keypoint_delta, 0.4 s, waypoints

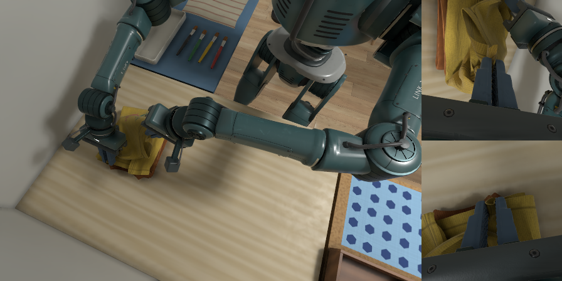R -301 622 191, -19 91 -38, -92 -2 40, 12. L -142 493 223, -63 75 20, -71 -66 23, 3. Base. Camera 684, 1 93 38, 100 -1 0

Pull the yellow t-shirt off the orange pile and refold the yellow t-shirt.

R495500502498500501510501496 L500500500503503499497497501 B500500500
